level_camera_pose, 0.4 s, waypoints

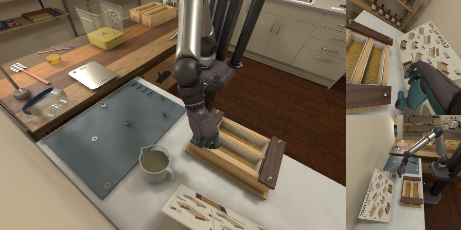R 126 475 300, 1 100 -1, 51 -1 -86, 23, tips 16 18 108, 17 69 107, 6 44 74, -10 41 65, -21 39 59. Base. Camera 625, 4 76 65, 100 -5 0
R532619325501600499551499414023t500500500i500500500m500500500r500500500l500500500 B500500500

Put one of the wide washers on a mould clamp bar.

R502619330501600500531499405019t501504497l500501500 B499500500
